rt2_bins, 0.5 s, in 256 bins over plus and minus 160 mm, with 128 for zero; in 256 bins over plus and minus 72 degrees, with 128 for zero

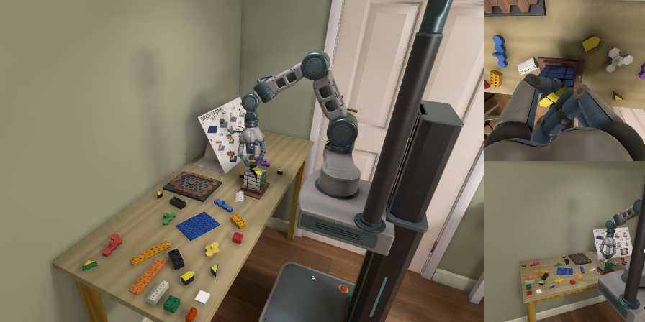R 425 -75 115, -14 14 -98, -70 -72 0, 21, tips 0 -19 157, -23 0 97, 0 21 158, 14 0 131. Base. Camera 29 944 701, 35 -81 -47, -91 -42 4

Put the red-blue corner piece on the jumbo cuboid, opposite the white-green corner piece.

0 125 130 126 125 132 128 245 128 128 128 128 128 128 128 128 128 128 128 128 128 128 128
